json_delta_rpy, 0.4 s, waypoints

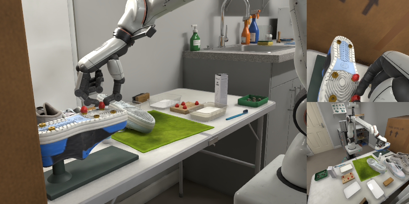R 550 271 858, -1 3 -100, 42 91 2, 2, tips 24 49 155, 26 81 156, 9 63 96, -14 58 86, -31 57 78. Base. Camera -112 767 1072, 66 -71 -24, -74 -67 -3

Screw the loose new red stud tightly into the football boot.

{"arm": {"position": {"x": -1.6, "y": -1.9, "z": -1.8}, "rotation": {"roll": 0.1, "pitch": -1.3, "yaw": -24.0}, "grip": 0.00, "thumb": {"thumb_x": 1.8, "thumb_y": 5.7, "thumb_z": -2.4}, "index": {"index_x": 1.2, "index_y": -4.9, "index_z": -1.7}, "middle": {"middle_x": 0.0, "middle_y": 0.3, "middle_z": -3.4}, "ring": {"ring_x": 0.5, "ring_y": 1.7, "ring_z": -3.7}, "little": {"little_x": 0.9, "little_y": 0.3, "little_z": -3.2}}}
